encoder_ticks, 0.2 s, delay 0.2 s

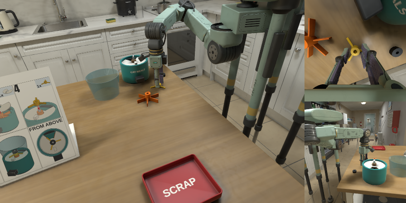R joints 73 109 -76 138 -66 85 78, 530 7 29, 0 0 -100, -19 -98 0, 34. Torso joints 597. Base. Camera 536 840 481, 3 -83 -56, -100 1 -7
2875,3291,1188,3618,1292,3015,2932,34,597,0,0,2048

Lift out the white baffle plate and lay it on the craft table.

2876,3295,1199,3614,1303,3021,2929,37,597,0,0,2048
